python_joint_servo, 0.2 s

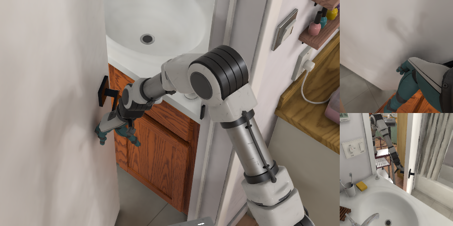R joints -8 38 7 109 30 15 -63, 821 70 825, -15 -19 -97, 66 71 -25, 96, tips 15 -11 123, 21 103 125, 4 103 126, -13 105 122. Camera -42 432 2263, 50 -31 -81, -48 -87 3
arm.servo_j([-0.133, 0.669, 0.122, 1.901, 0.517, 0.269, -1.092])
arm.gripper.move(0.096)
arm.move_thumb(0.015, -0.011, 0.123)
arm.move_index(0.021, 0.103, 0.125)
arm.move_middle(0.004, 0.103, 0.126)
arm.move_ring(-0.013, 0.105, 0.122)

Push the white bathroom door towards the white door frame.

arm.servo_j([-0.082, 0.634, 0.137, 2.022, 0.549, 0.215, -1.078])
arm.move_index(0.021, 0.104, 0.126)
arm.move_middle(0.004, 0.105, 0.125)
arm.move_ring(-0.013, 0.106, 0.122)
